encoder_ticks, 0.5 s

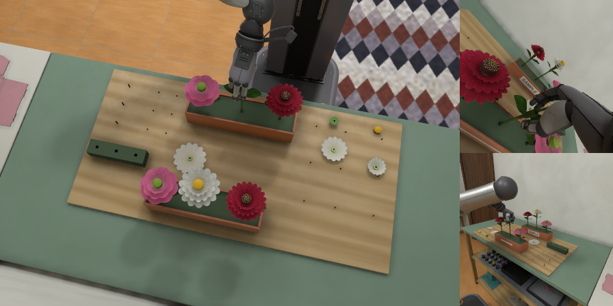R joints 131 59 50 142 -124 -74 95, 426 -144 973, 6 -4 -100, 99 -14 6, 27, tips 12 19 105, 20 59 105, 5 59 105, -8 34 55. Torso joints 765. Base. Camera 886 -65 1859, -31 -8 -95, -21 98 -1
3533,2718,2615,3664,638,1210,3132,27,12,19,105,20,59,105,5,59,105,-8,34,55,765,0,0,2048

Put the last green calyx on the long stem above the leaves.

3644,2702,2692,3628,838,1182,3040,40,12,13,105,20,66,105,5,66,105,-8,34,55,765,0,0,2048
